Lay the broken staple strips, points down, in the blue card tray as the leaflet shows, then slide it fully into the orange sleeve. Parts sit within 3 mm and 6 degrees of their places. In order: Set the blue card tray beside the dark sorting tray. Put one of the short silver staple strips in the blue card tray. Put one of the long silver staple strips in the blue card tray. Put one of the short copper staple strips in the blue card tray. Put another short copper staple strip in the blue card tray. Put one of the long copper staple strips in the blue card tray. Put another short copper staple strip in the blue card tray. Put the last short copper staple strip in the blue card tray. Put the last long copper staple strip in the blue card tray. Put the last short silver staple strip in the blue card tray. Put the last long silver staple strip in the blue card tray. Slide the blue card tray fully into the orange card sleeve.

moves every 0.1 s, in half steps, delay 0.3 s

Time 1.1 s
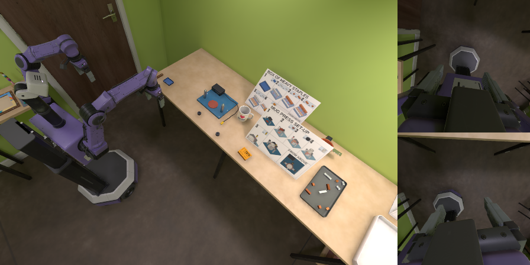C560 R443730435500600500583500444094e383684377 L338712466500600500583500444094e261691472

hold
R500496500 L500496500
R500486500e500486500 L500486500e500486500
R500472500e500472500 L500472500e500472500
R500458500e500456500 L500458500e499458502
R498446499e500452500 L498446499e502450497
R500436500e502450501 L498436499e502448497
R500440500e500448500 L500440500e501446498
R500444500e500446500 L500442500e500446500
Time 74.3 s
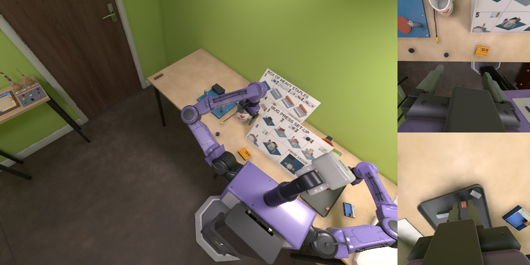C560 R734784330500600500556500417021e704705256 L575715399500600500555500416094e499693386

hold
R500500500500500500489
hold
hold
R500500500500500500497
hold
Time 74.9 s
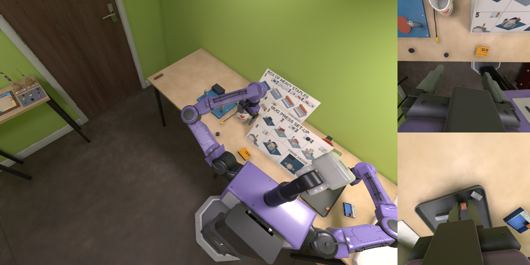C560 R734786330500600500557500418019e704705256 L575715399500600500555500416094e499693386

hold
R500482500
R500464494500496500500
R503450475500486500500e501488464
R505452450500474500500
R507468428500466500500
R509486418499460502500
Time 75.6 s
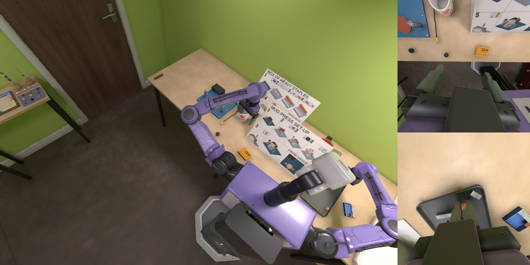C560 R734782330500600500558500418012e704703254 L575715400500600500555500416094e499693386

R508498413499456502500
R508500413499456502500
R507500412500456500500
R509502411500456500500
R508506409499456502500
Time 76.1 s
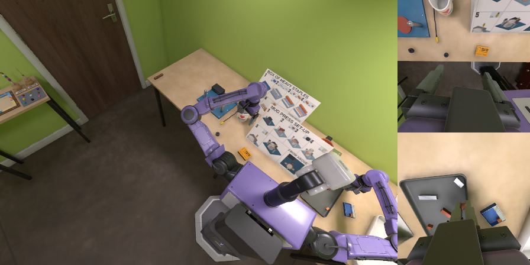C560 R736777315500600500576500435012e704704240 L575715399500600500555500416094e499693386

R509512411497460501500
R506516425497468501500
R505516444498478499500
R502512468
R501506487500496500500
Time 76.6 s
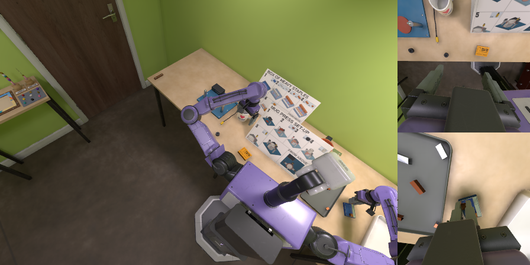C560 R738778294500600501594500467012e699709219 L575715399500600500555500416094e499693386

hold
hold
hold
hold
hold
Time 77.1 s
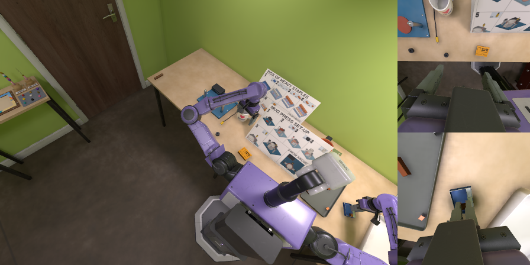C560 R738780288500600500597500474012e697710216 L575715399500600500555500416094e499693386

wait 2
R498504493
R498506488
R498510484
R498510488
R498512493
R499512497
R500512500
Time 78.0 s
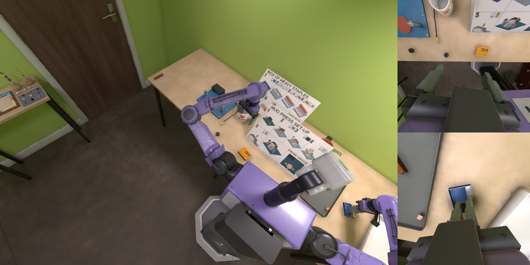C560 R738781286500600500597500474012e697710215 L575715399500600500555500416094e499693386

R500510500
R501510496
R503508493
R506506491
R505504493
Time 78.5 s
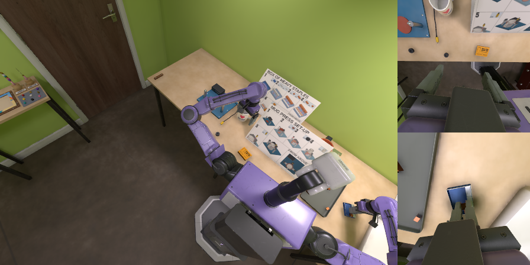C560 R738784286500600500597500474012e697711214 L575715399500600500555500416094e499693386

R501502496
hold
hold
hold
hold
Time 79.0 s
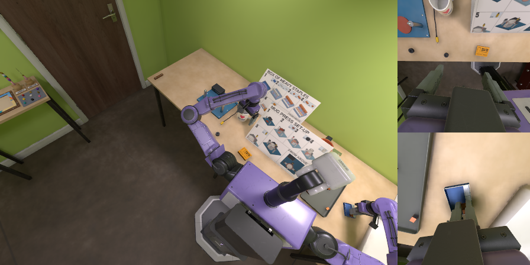C560 R739785284500600500597500474012e696711214 L575715399500600500555500416094e499693386

R500500500500500500509
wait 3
R500492500
R499476502
R492462516500498500500
R476456540498496499500
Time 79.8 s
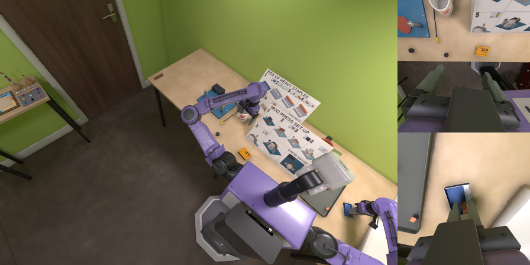C560 R738785284500600500597500474021e696711214 L575715399500600500555500416094e499693386

R458464567498492499500e517488534
R446478588500490500500
R439492601500488500500
R437498606500488500500
R438502602500490500500
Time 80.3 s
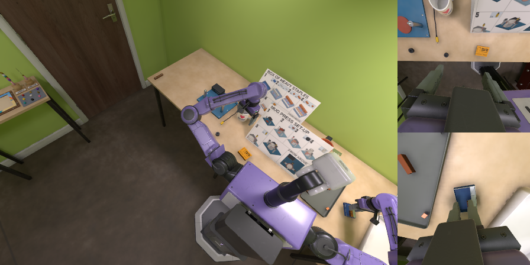C560 R734777292500600500597500477021e699709219 L575715399500600500555500416094e499694386

R441508595500490500500
R451510580502492501500e512492567
R463512561502494501500e508500550
R479510537
R489506517
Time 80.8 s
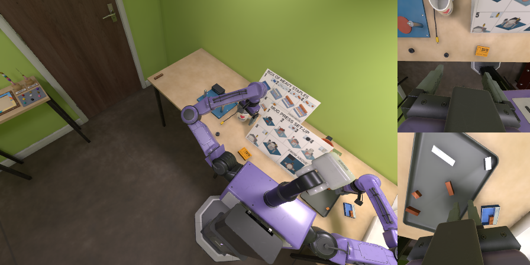C560 R720777314500600499599499485021e703704236 L575715399500600500555500416094e499694386

hold
hold
hold
hold
hold
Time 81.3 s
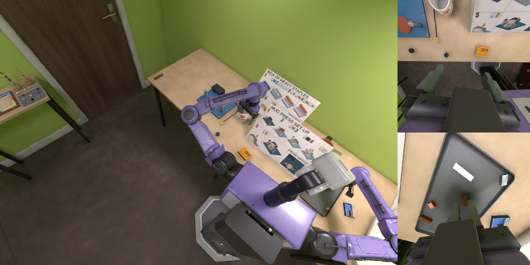C560 R716779321500600500599500487021e704705240 L575715399500600500555500416094e499694386

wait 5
R503514499
R504528500
R504536500
R503532499
R502520501
hold
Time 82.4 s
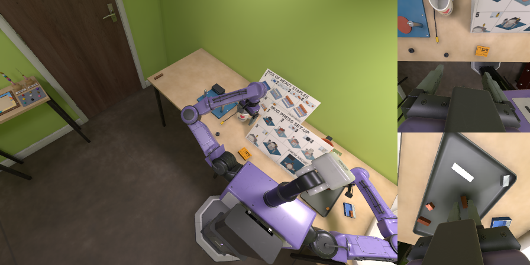C560 R717783321500600500599500487021e704706241 L575715399500600500555500416094e499694386

hold
hold
R498500499500500500489
hold
hold
R500500500500500500497
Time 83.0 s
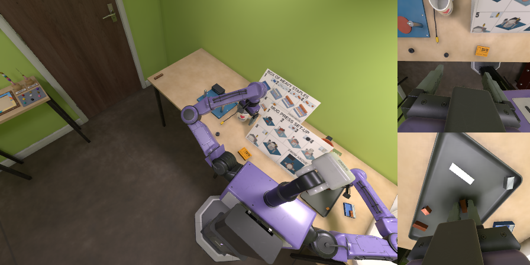C560 R717785321500600500599500487021e704706242 L575715399500600500555500416094e499694386

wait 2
R500486500
R503470497
R514454482503502499500
R528450462504504500500
R546464438507508498500e489510429
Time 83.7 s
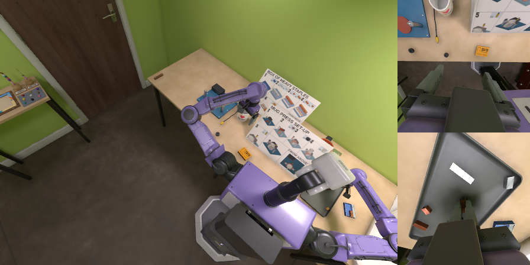C560 R717783321500600500599500487012e704706241 L575715399500600500555500416094e499694386

R559482420509512499500
R568498411509514499500
R566502410509512499500
R563506415510510497500
R555510425508510497500
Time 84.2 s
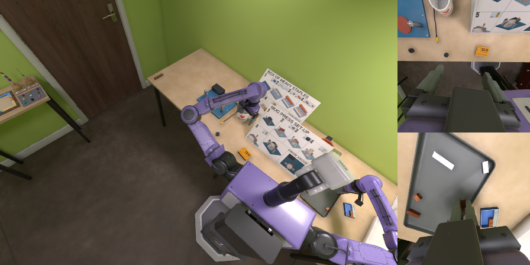C560 R725777310501600505598500482012e702706230 L575715399500600500555500416094e499694386

R542514441
R531512460503504499500
R517508479
hold
hold
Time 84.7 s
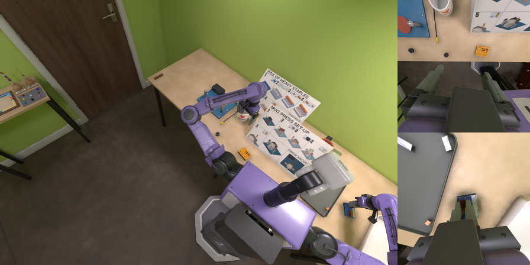C560 R738779292503599511597500474012e696711214 L575715399500600500555500416094e499694386

hold
hold
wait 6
R501508503
R502516505498502499500
R500518504
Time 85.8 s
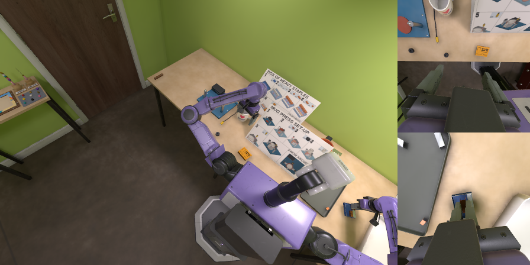C560 R739779291503599511597500474012e696711213 L575715399500600500555500416094e499694386

R501514503
R500508500
R501508498
R500504496
R498504493
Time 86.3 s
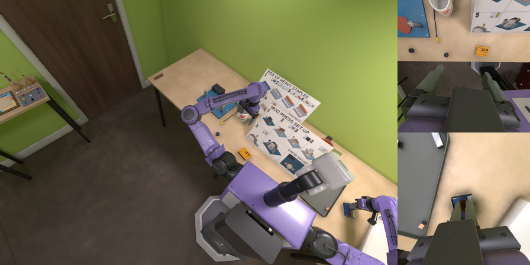C560 R740782292503599510596499473012e697711215 L575715399500600500555500416094e499694386

R497500492
R498500495
R499500497495500502500
R500502500488500504500
R501504503483500504500
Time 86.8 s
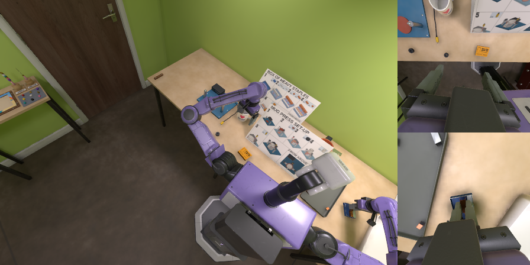C560 R739783290503599510596499473012e696712213 L575715399500600500555500416094e499694386

R501506503483500504500
R502508501
R505508498495500502500
R506506496
hold
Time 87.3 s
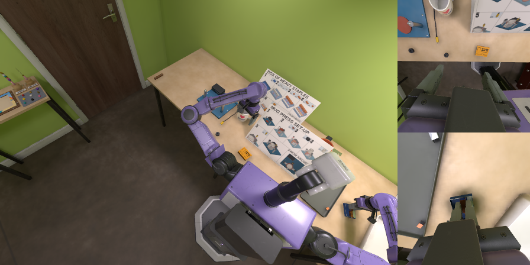C560 R739784291501600501596500473012e699710219 L575715400500600500555500416094e499694386

hold
hold
R500500500
hold
hold
R500500500500500500507
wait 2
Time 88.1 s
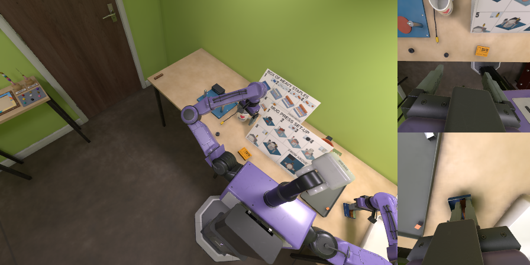C560 R740785290500600500596500473012e699710220 L575715399500600500555500416094e499694386

hold
R500490500
R499474502
R485460511500496500500
R459456529500490500500
R430466546500484500500e502496505
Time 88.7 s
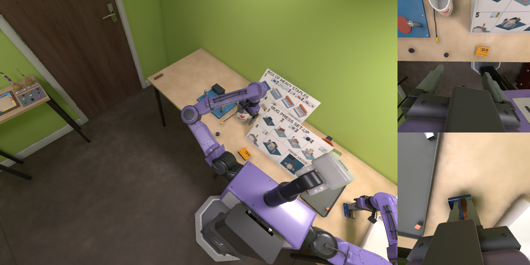C560 R740784290500600500596500473019e699710220 L575715399500600500555500416094e499694386

R409480561500480500500
R398494567500478500500
R395500570500476500500
R395500570499476502500
R395500570499476502500e515488553
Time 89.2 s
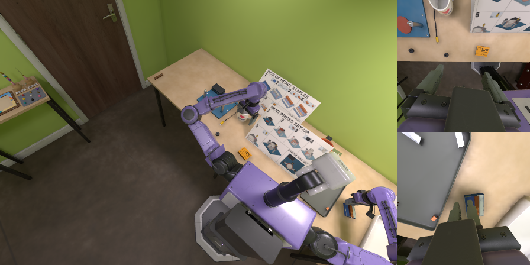C560 R728777299501600500599499483019e700708222 L575715399500600500555500416094e499693386

R397502569499478502500
R402506564502478501500
R418510556502482501500
R439512540502486501500
R462510526
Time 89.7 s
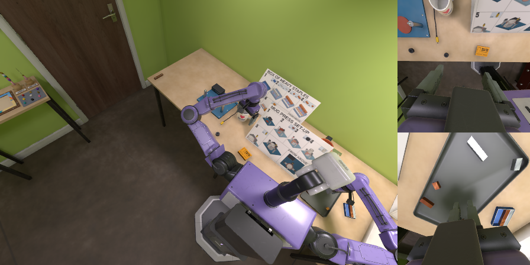C560 R707777313500600499600500499019e702706231 L575715399500600500555500416094e499693386

hold
R494502504
hold
hold
hold
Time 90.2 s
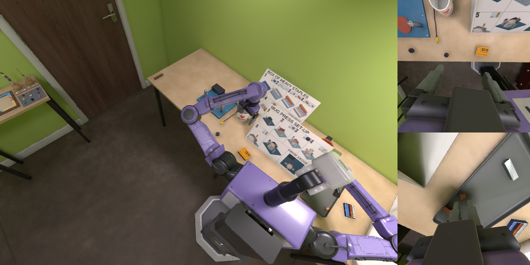C560 R694779322500600500600500509019e704703241 L575715400500600500555500416094e499693386

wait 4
R503512499500498500500
R504526500
R504536500499498502500
R503532499
R500520500
R498508499
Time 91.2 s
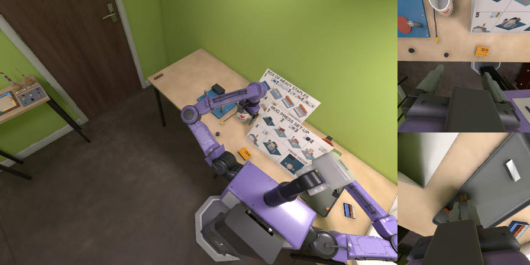C560 R694781322500600500600500510019e704704241 L575715399500600500555500416094e499693386

hold
hold
hold
R500500500500500500491
hold
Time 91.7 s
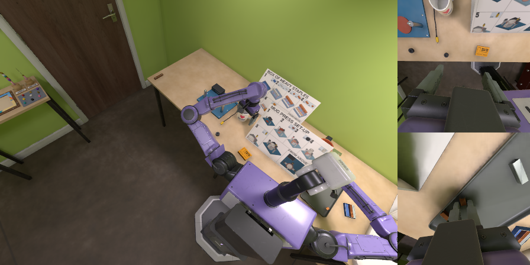C560 R694785322499600500599501510019e704705242 L575715399500600500555500416094e499693386

hold
hold
R500500500500500500497
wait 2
R500484500e500500496
R505468498e499498487
R524454484500506500500
R546454466500512500500
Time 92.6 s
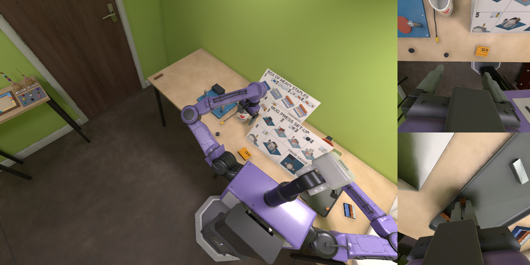C560 R694785322499600500599501510012e704706242 L575715399500600500555500416094e499693386

R571466446500518500500
R586484435500522500500
R595498428498524499500
R598502427498524499500
R596502426498524499500
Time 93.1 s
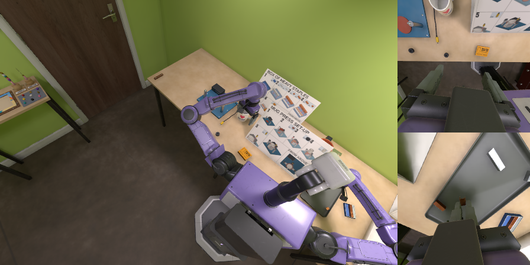C560 R705777314499600501600501501012e702705231 L575715399500600500555500416094e499694386

R596502426499524497500
R590506430499524497500
R583510436501522498500e489522468
R565514450500516500500e492514482
R546514464498510499500e496514488
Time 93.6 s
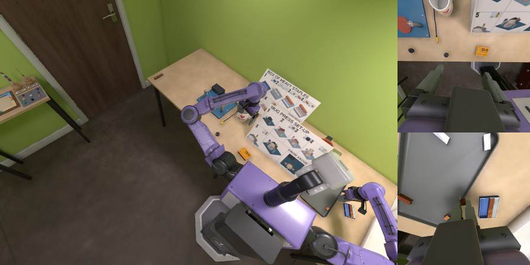C560 R726777297500600500598500482012e699708219 L575715399500600500555500416094e499694386

R524508484e499504497
R509504493e500502500
hold
hold
hold
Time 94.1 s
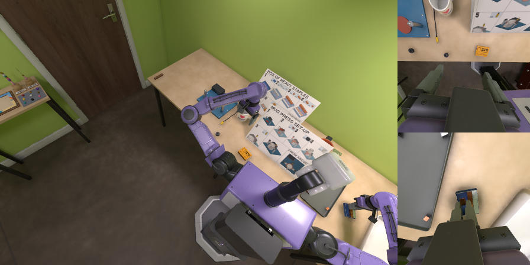C560 R736779290500600500597500474012e698711217 L575715399500600500555500416094e499694386

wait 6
R500508500502502501500
R500516500502504501500
R500520500
R502516501
R502512501
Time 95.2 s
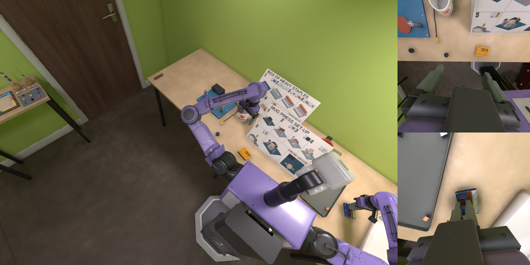C560 R736780290500600500596500474012e698711217 L575715399500600500555500416094e499693386

R502510501
R504508501
R507508505
R507506505
R505506504
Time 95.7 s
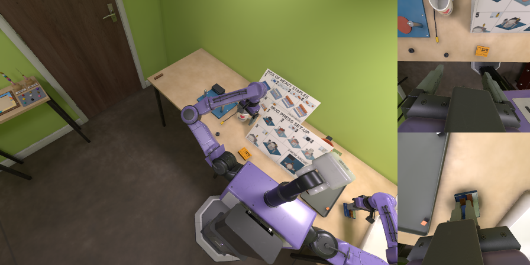C560 R736784290500600500596500473012e698711218 L575715399500600500555500416094e499693386

hold
hold
hold
hold
hold
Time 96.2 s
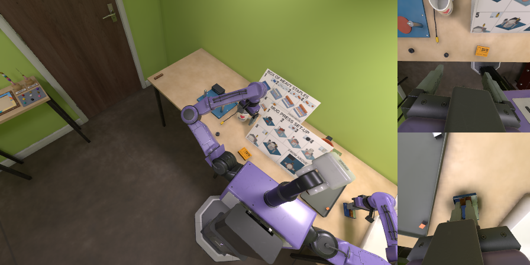C560 R737785291500600500596500473012e699711219 L575715399500600500555500416094e499693386

R500498500500502500512
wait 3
R500492500
R500476500
R489462500500492500500
R468456500500480500500
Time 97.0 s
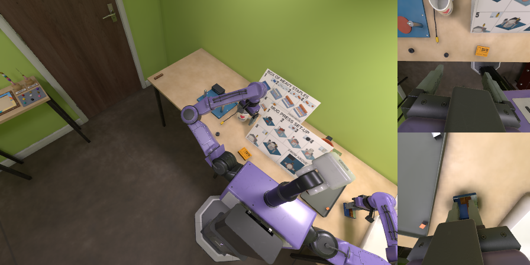C560 R737785291500600500596500472024e699711219 L575715399500600500555500416094e499693386

R447464503500470500500
R435478502500464500500
R431492501500460500500
R431500501500458500500
R430502503499458502500
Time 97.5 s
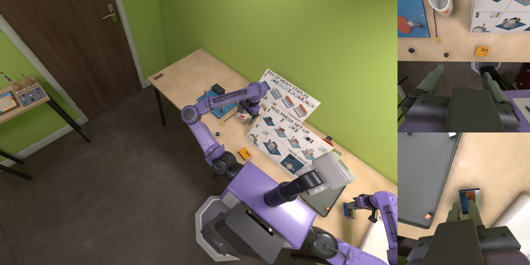C560 R733778291500600500598500481024e697710216 L575715399500600500555500416094e499693386

R428500502499458502500
R426502501499460502500
R422506502500460500500
R426510501500466500500
R437512501500474500500
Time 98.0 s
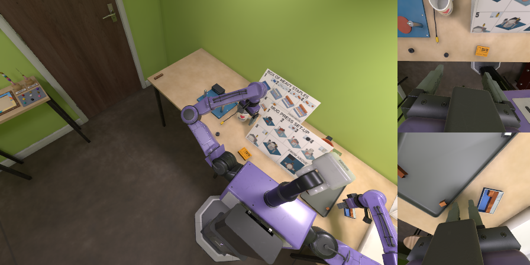C560 R717777291500600500599500513024e695712211 L575715399500600500555500416094e499693386

R459510501499484502500
hold
R494502500
hold
hold
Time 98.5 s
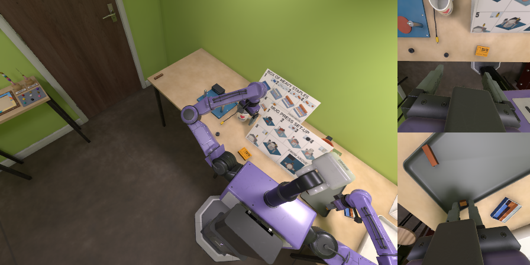C560 R702778292501600500593499536024e693713209 L575715399500600500555500416094e499693386

hold
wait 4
R502514501500498500500
R503528503
R504538501498496499500
R502532501
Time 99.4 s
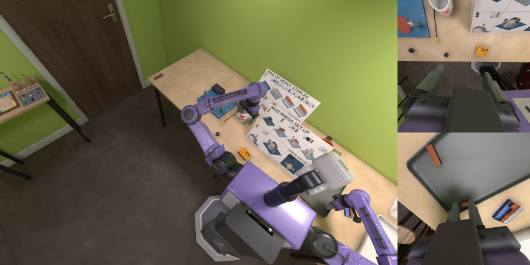C560 R702779292500600500593500537024e694713209 L575715399500600500555500416094e499693386

R500522500501498498500
hold
hold
hold
R500500500500500500491
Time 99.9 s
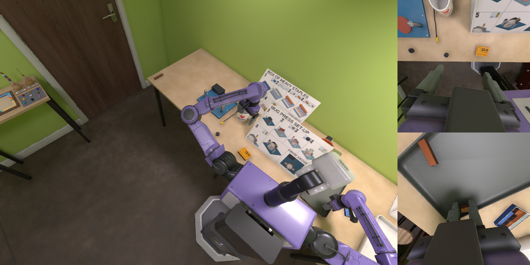C560 R702785292500600499592500539024e695713210 L575715399500600500555500416094e499693386

hold
hold
R500500500500500500496
hold
hold
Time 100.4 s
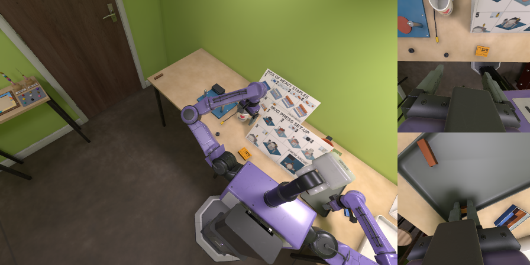C560 R702785292501600500592500539017e694713210 L575715399500600500555500416094e499693386

R500480500500502500500
R503462499500504500500
R509454499500516500500
R516462498499530502500
R522474498499542502500
R525484497500546500500
R525492497500546500500
R523496496500544500500
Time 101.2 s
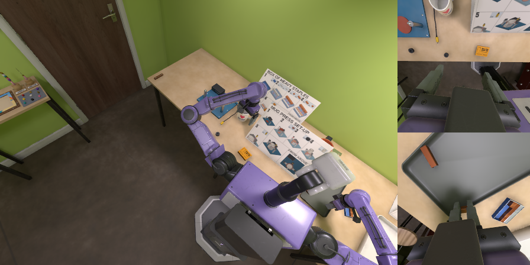C560 R704778292500600500596500528017e694712209 L574715399500600500555500416094e499693386

R522500498500544500500
R522500498498546499500
R522500498498546499500
R525500497500546500500
R525500497501544498500
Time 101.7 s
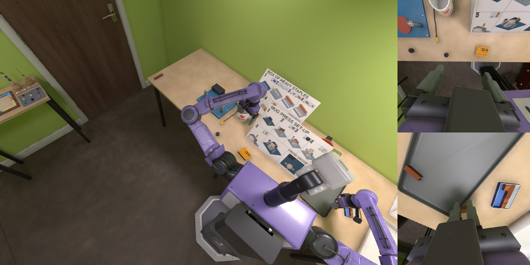C560 R709777291500600500600500493017e694712209 L575715399500600500555500416094e499693386

R525500497501544498500
R523500496500544500500
R522500498500546500500
R522500498500546500500
R522500498500546500500
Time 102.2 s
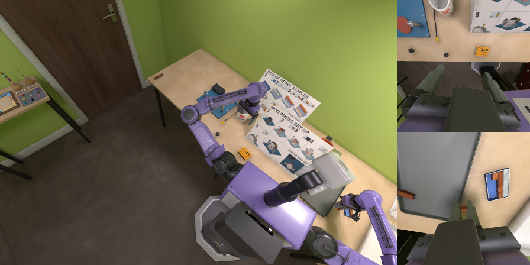C560 R714777291500600500592500461017e694712210 L575715399500600500555500416094e499693386

R523500496500544500500
R523500496500544500500
R525498497500544500500
R524498499500546500500
R524500499501546498500
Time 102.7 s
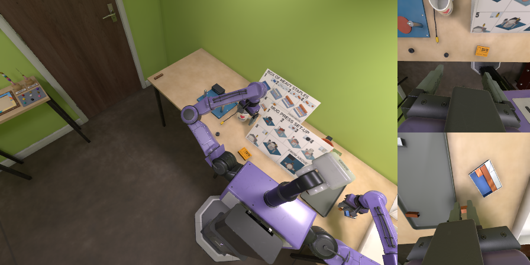C560 R720777290500600500570500429017e695711211 L575715399500600500555500416094e499693386

R522500498501546498500e504506501
R523500496501544498500
R523500496500544500500
R527502498500546500500
R527502498500546500500
